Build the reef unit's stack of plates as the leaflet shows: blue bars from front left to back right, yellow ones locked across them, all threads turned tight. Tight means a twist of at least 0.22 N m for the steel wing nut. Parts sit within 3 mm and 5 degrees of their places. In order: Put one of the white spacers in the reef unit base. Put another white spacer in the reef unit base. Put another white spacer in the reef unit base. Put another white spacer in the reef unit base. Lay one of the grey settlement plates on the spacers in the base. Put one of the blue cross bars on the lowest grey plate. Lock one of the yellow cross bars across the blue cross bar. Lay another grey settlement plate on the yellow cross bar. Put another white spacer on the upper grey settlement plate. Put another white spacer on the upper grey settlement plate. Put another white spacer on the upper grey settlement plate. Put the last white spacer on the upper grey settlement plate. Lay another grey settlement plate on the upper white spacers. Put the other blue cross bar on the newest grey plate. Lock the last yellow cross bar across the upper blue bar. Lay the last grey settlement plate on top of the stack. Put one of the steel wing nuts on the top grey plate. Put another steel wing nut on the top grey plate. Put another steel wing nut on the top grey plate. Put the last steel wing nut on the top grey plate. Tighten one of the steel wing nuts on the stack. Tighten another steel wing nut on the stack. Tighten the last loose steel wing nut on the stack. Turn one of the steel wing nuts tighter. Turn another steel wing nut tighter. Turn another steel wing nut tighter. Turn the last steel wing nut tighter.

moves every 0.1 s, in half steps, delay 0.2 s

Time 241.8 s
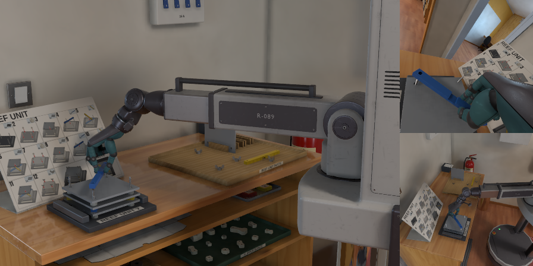C515 R429631632497600497400497506011t515533622i524559622m506559623r492529568l484530561e485579622

R502526500
R502524500
R502520500
R502512500
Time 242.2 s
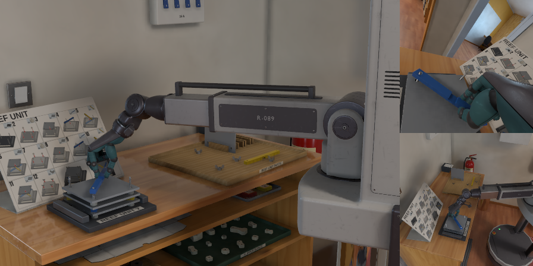C515 R429636632497600497400497506011t515533622i524559622m506559623r492529568l484530561e485583622

hold
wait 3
Rt502512496i499495499m500495498r500500499l500500502
R502502500t499500500i500499500m500501500r500500499l500500499
Rt500499500i500501500r500500499l501500500
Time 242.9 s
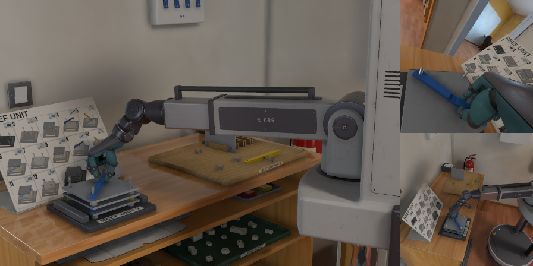C515 R429639632497600497400497506011t515533622i524559622m506559623r492529568l484530561e485585622

Rm500501500r500500499l501500500
Rt500500499i500501500r499500500
Rt500500499i500501500m500501499r499500500
Rt500496500i500505501m500505500l500500501
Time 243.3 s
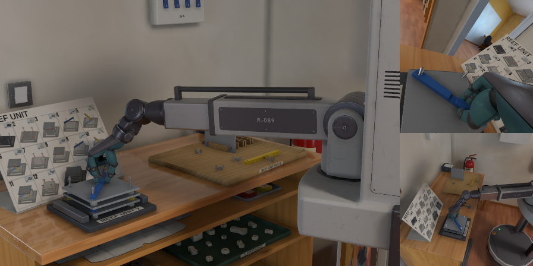C515 R429639632497600497400497506015t515531623i524560622m506561623r493529568l484530560e485585622

Rt500495500i500506501r500501503l499501504
Rt500497500i500505500l500501505
R504496500t500501500i500501500r500501503l499502508
R504476500t501499500i500503500m500503500r499501503
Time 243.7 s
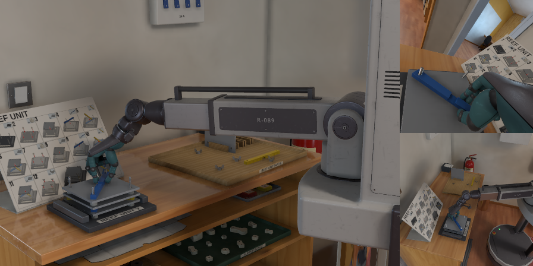C515 R429639632497600497400497506022t515528622i524564623m506565623r492529570l483530561e485585622

R508456505i500503500r499501503
R528454522500504500500r499501503
R553460542500510500500t500499500r500501503l501501502
R572476558500512500500l501501502
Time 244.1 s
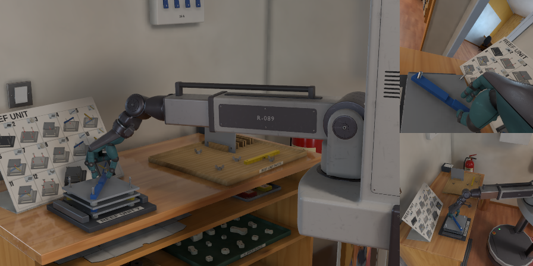C515 R429634632497600497400497506026t515527622i524568623m506568623r492530575l481531568e485581622

R581492566500512500500
R585500571500514500500
R585502571500514498500
R585504571500514498500
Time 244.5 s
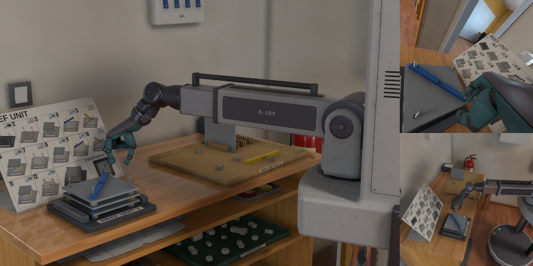C515 R443628644497600498401497514028t515526622i524569623m506569623r492531578l482532570e498576629

R587504571500514498500
R587504571502514498500
R585504571502514498500
R583506568500514498500
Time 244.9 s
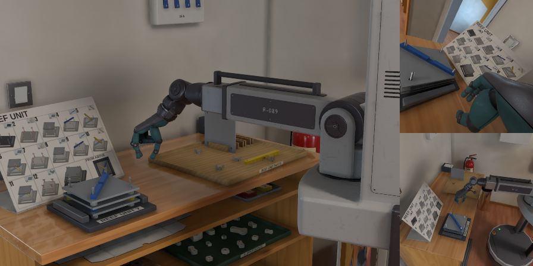C515 R462628659497600497403498525028t515526622i524569623m506569623r492532578l482532570e514577638

R585508569500514498500
R585508571502514498500
R585508571502514498500
R585512571500514498500
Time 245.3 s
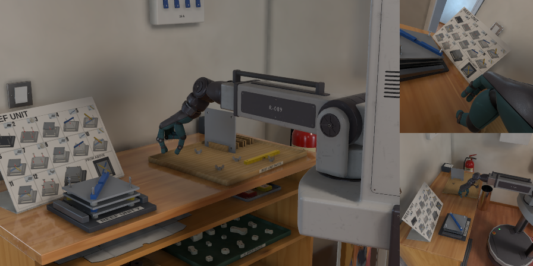C515 R478629673497600498406498534028t515526622i524569623m506569623r492532578l482532570e529578648

R585514571500514498500
R583514568502514498500
R583514568502514498500
R585516569500514496500
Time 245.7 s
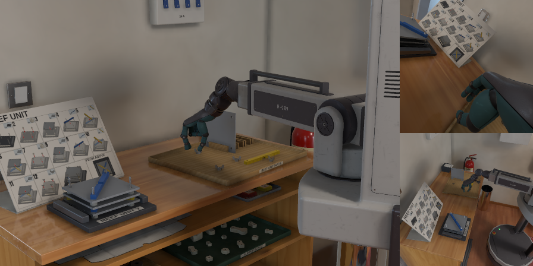C515 R499631690497600498411498545028t515526622i524569623m506569623r492532578l482532570e543579658

R585518569500514496500
R585520569502514498500
R581520566502514498500
R583520568500514498500
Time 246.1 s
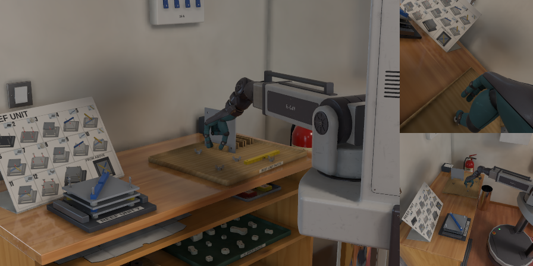C515 R517635705499600499416500554028t515526622i524569623m506569623r492532578l482532570e556582668

R583522568500512498500
R581522566500512498500
R581522566502514498500
R579522564502514498500
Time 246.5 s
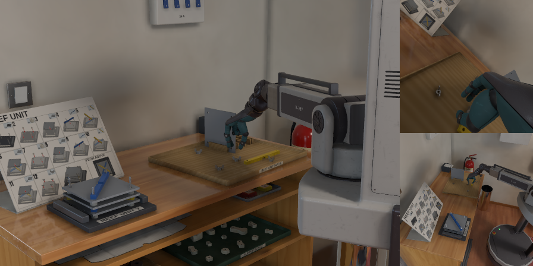C515 R535639720499600499422500562028t515526622i524569623m506569623r492532578l482532570e569586680

R574522558500512498500
R549528540500508498500
R527530520
R512520505502502498500
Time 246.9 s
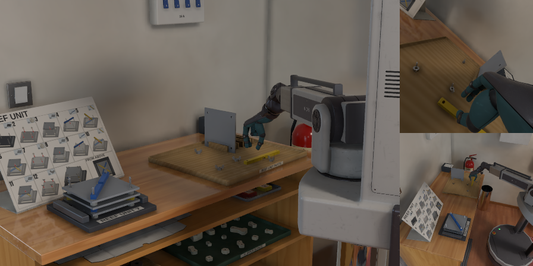C515 R552644734499600499428500570028t515526622i524569623m506569623r492532578l482532570e581590691

hold
hold
hold
hold
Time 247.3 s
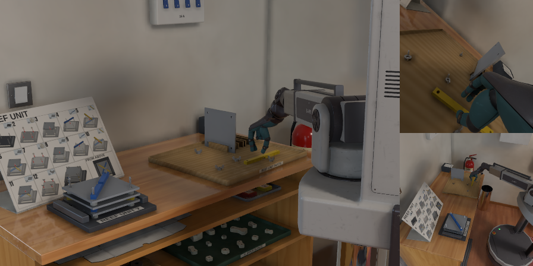C515 R556648737500600499430501571028t515526622i524569623m506569623r492532578l482532570e584593693

hold
R500502498
R500502496
hold
R502500498
hold
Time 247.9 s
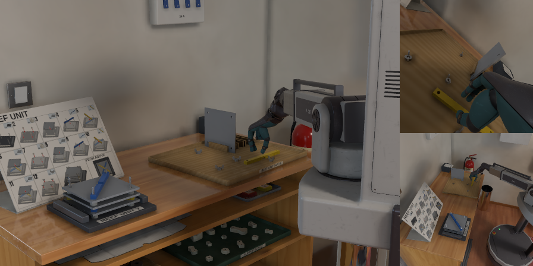C515 R555648737500600500430501571028t515526622i524569623m506569623r492532578l482532570e583593693

hold
R502516500
R500530500
R500534500
R502530498
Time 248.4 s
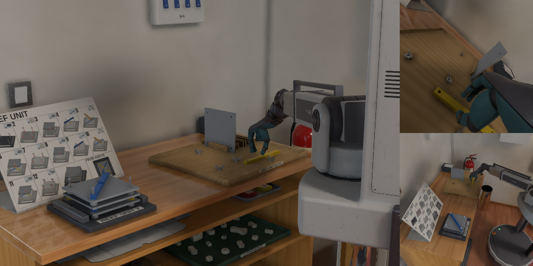C515 R555651737500600500430501571028t515526622i524569623m506569623r492532578l482532570e583594693

R502516498
hold
R502502498
hold
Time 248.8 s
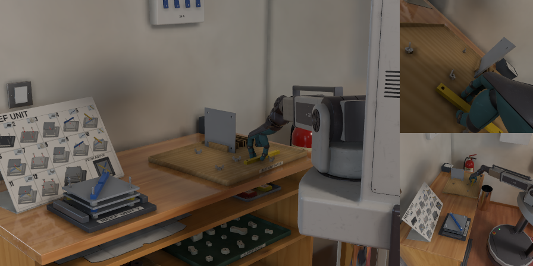C515 R555655737500600500430501571028t515526622i524569623m506569623r492532578l482532570e583599693

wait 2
Rt500504500i500496500m500496500
Rt500505500i500494500m500495500
R502502500t500505500i500494500m500495500
Rt500504500i500494499m500494500
Rt500504500i500495499m500495500
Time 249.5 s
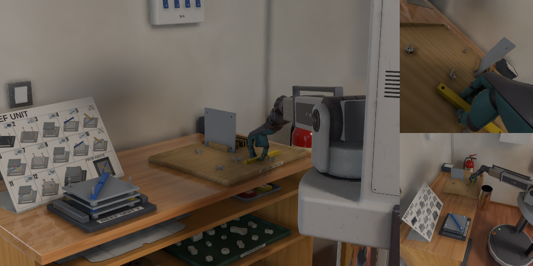C515 R555655737500600500430501571022t515529622i524566623m506566623r492532578l482532570e583599693

Rt500504500i500496499m500494500
Rt500501500i500502501m500499500
Rt500509497i499499500m500496498r500499498l501500499
Rt502517493i498494498m500492495r500499496l501499497
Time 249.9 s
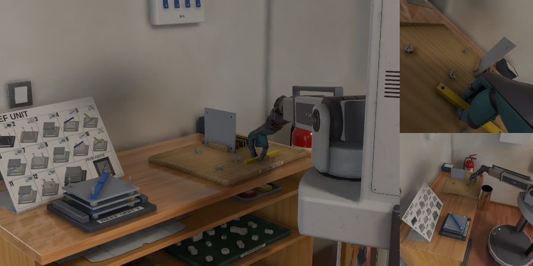C515 R555656737500600500430501571014t515532622i524560622m506560624r492532578l482532570e583599694

Rt502522490i498490497m500488494l502499496
Rr500499496l502499496
Ri499489497m499487494r500499496l502500496
R502502498t502520492r500499496l501499496
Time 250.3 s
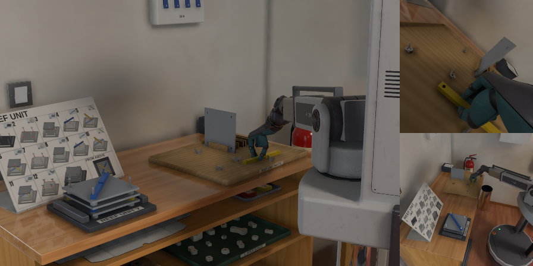C515 R555656737500600500430501571011t516534621i523561622m506560623r492531576l482531568e583599694

Rr500499496l501499496
Rr500499496l501499496
Ri498490497r500499496
Rr500499496
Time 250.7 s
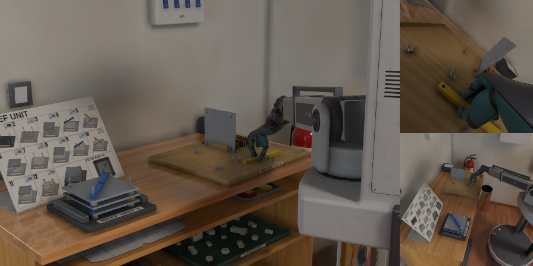C515 R555656737500600500430501571011t516534621i524560622m507560623r492530572l483530563e583599694

Rl501500504
Rm499488495l501500504
hold
Rl501500503
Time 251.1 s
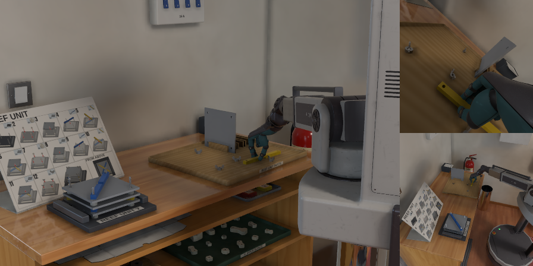C515 R555656737500600500430501571011t516534621i523560622m507559623r492528568l484529560e583599694

Rt501521491
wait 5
R498480496
R491460489500502500500
R468458470500506500500
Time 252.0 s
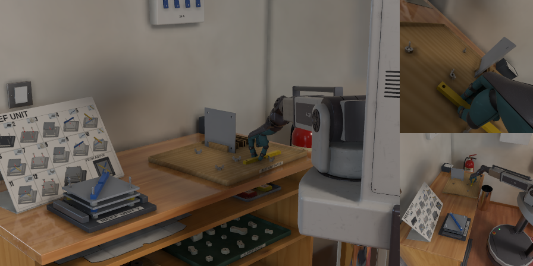C515 R555656737500600500430501571011t516534621i523560622m507559623r492528569l484529561e583599693

R444466448500510500500
R429472437500512500500
R423472432502512500500
R423474432502512500500
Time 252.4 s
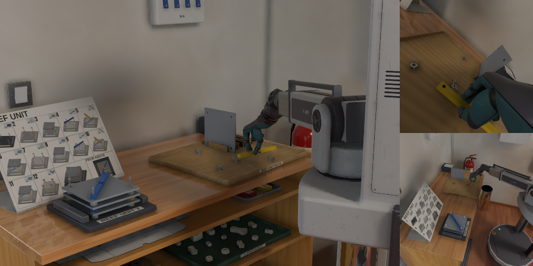C515 R548648731501600500433501574011t516534621i523560622m507560623r492528569l484529561e576592686

R423476430500514500500
R425476432500514500500
R425476434500512500500
R425478434500512500500
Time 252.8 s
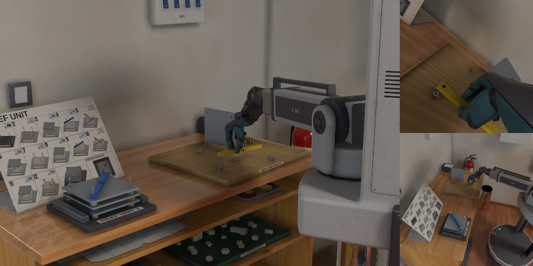C515 R532642718501600501439500580011t516534621i523560622m507560623r492528569l484529561e561587670

R423478432500512500500
R425478432500512500500
R423480432500514500500
R423482432500514502500
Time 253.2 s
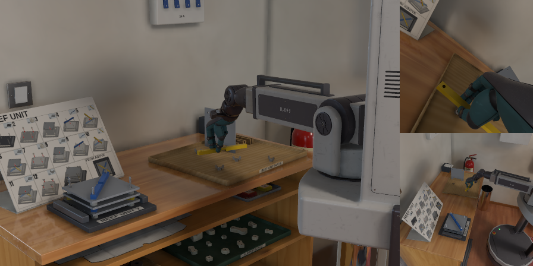C515 R513636702502600501449500586011t516534621i523560622m507560623r492528569l484529561e546583655

R423482432500512502500
R423484432500512500500
R423486434500514500500
R423486434500514500500
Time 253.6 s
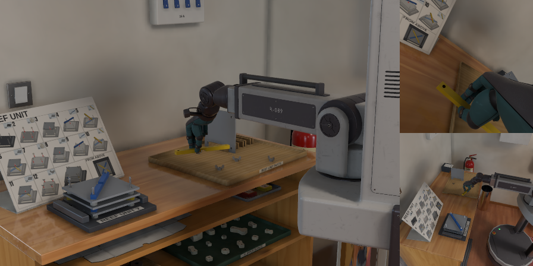C515 R495632687502600502458499591011t516534621i523560622m507560623r492528569l484529561e530579641

R423486432498512500500
R421488430498512500500
R423490432500514500500
R423490434500514500500
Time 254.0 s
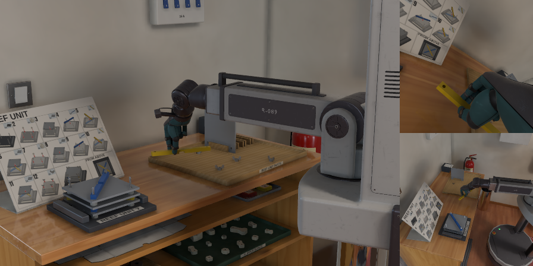C515 R477628672503600502467499594011t516534621i523560622m507560623r492528569l484529561e513576628

R421492432500512500500
R421492432500512500500
R423492434498514500500
R423494434498514500500
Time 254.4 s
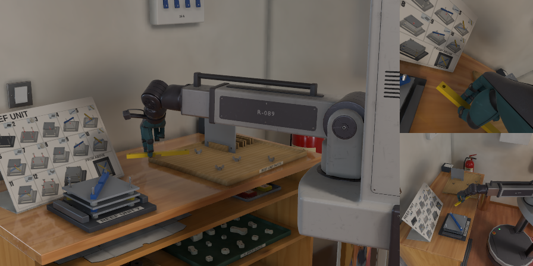C515 R460626657504600502477499597011t516534621i523560622m507560623r492528569l484529561e494575616

R421494432500512500500
R421494432500512500500
R423496434500512500500
R425498434498512498500
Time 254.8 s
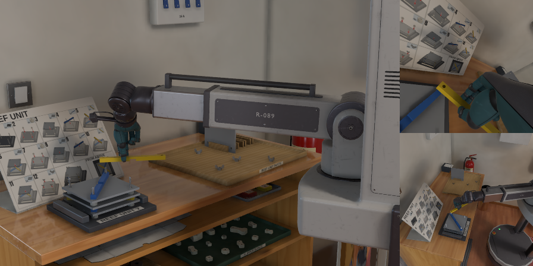C515 R444625644504600502487499599011t516534621i523560622m507560623r492528569l484529561e475573604

R434500441498512498500
R455514461500508500500
R479526482
R494520496
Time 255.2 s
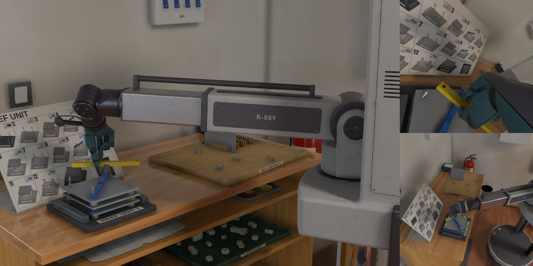C515 R425624627506600502497498600011t516534621i523560622m507560623r492528569l484529561e456572592

hold
hold
hold
hold
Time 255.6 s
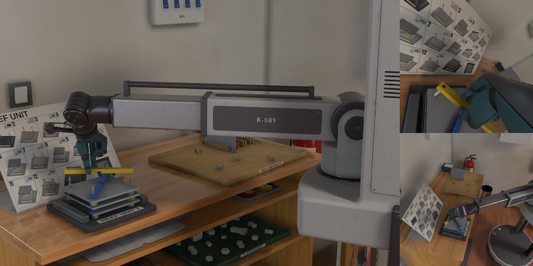C515 R422628625506600502498498600011t516534621i523560622m507560623r492528569l484529561e452575590

hold
R504500502
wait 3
R504506500504504502500
R504512498508506505500
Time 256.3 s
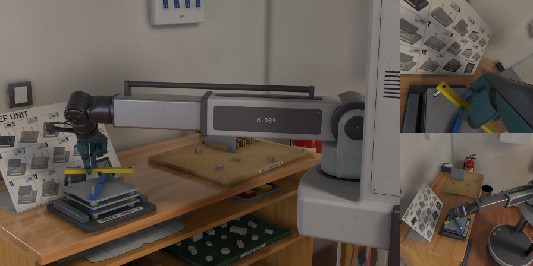C515 R422628625506600502498498600011t516534621i523560622m507560623r492528569l484529561e453575590

R502512498
R502508500
R504506500502500500500
R504508500
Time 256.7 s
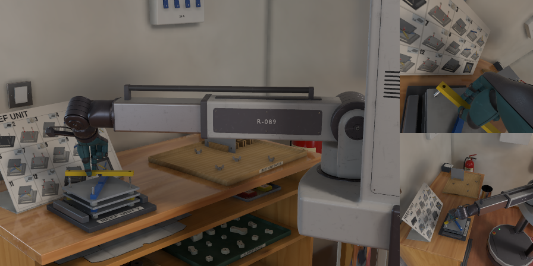C515 R422630625504600505501495600011t516534621i523560622m507560623r492528569l484529561e453578588

R502510500
R502514500
R502520500
R502526500
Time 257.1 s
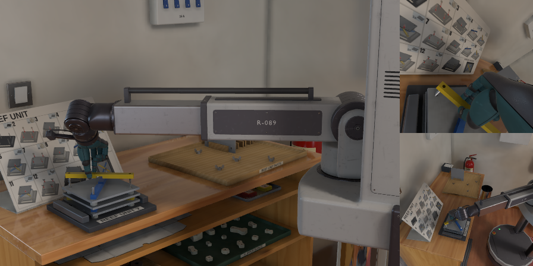C515 R422632625504600506501494600011t516534621i523560622m507560623r492528569l484529561e453580588

R502524500
R504518500
R504510500
hold
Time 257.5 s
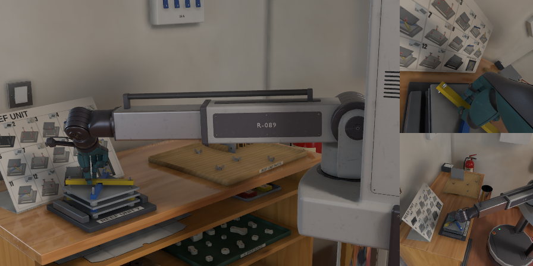C515 R422637625504600506501494600011t516534621i523560622m507560623r492528569l484529561e453584588

hold
hold
R502502502t501511496i499495498m499494497r500500499l500500501
Rt501500500i500501500m500499500r500500501l501500500
Rt500499500m500501500r500500499l501500500
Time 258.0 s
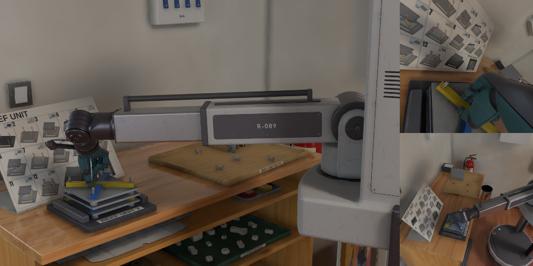C515 R422638625504600506501494600011t516534621i523560622m507560623r492528569l484529561e453585588

Rr500500499l501500500
Rt500499500i500501500m500501500r500500499
hold
Rt500495499i500505500m500505499r499500500l500500501
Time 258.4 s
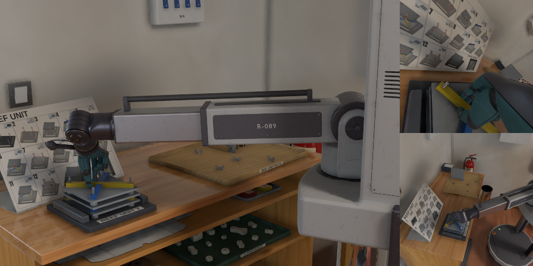C515 R422639625504600506501494600015t516532622i523562622m507562623r493528569l484528561e453586588

Rt499493499i500507500m500508499r499501503l499501504
Rt499494500m500506499r499502505l500501504
R502496500t499500501i500500501m499500500r499502505l500503506
R504476498t500503501r499502504l500502505
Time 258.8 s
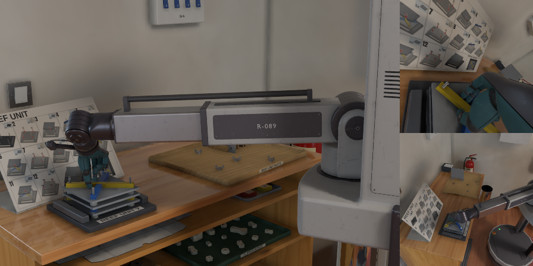C515 R422639625504600506501494600026t515527621i523568622m507568623r492529571l483529563e453586588

R508456503r500501503
R524446526498504502500r500501502
R540446553500508504500r500500501l500501502
R555460574500512504500
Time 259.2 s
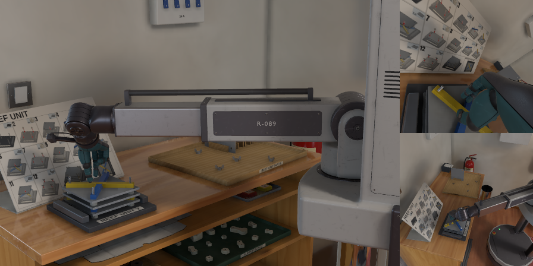C515 R423632626504600506501494600023t515529622i523567623m506566623r491531577l482531568e453581588

R560474585500512504500
R562480587500512502500l500501501
R564478589500514502500l500501501
R564478589500514504500
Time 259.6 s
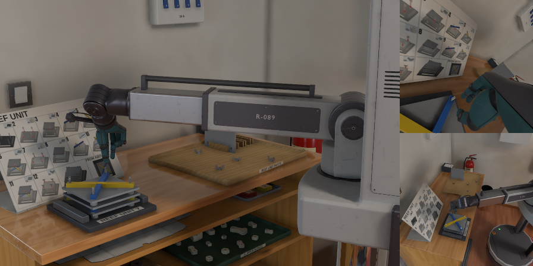C515 R434624642501600505510495599022t515529622i523566623m506566623r491531578l482531570e462573601

R566480589502512504500
R564482589502512504500
R564482587502514504500
R564482589502514502500
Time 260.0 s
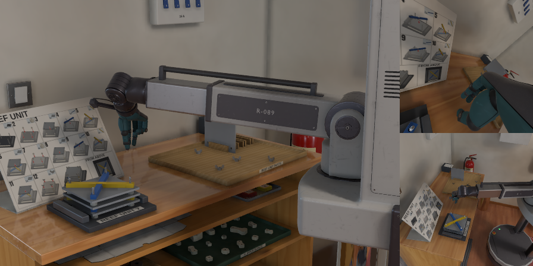C515 R448619662499600504520496598022t515529622i523566623m506566623r491531578l482532570e473569617

R564484589500514502500
R564486589500514504500
R566486589502514504500
R566486589502512502500
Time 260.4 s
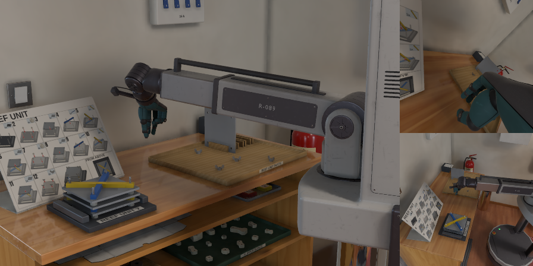C515 R462616682497600504530497595022t515529622i523566623m506566623r491531578l482532570e483566634

R564488589502512502500
R563490591502514504500
R565492591502514504500
R566492589502514504500
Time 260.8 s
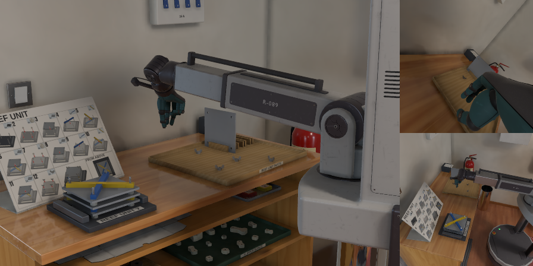C515 R475613701495600505539498592022t515529622i523566623m506566623r491531578l482532570e493563651

R564494587502514502500
R564494589504512502500
R564496589504512504500
R566498589502514504500
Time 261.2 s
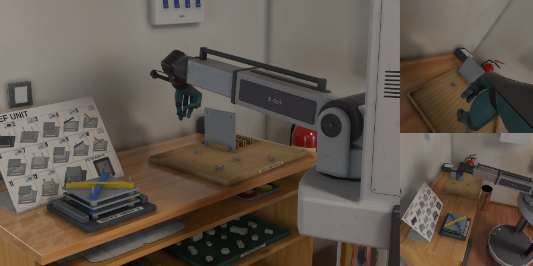C515 R489611721492600506549498587022t515529622i523566623m506566623r491531578l482532570e502562669

R566498589502514502500
R564500589502514502500
R564500587502514504500
R566500589502514504500
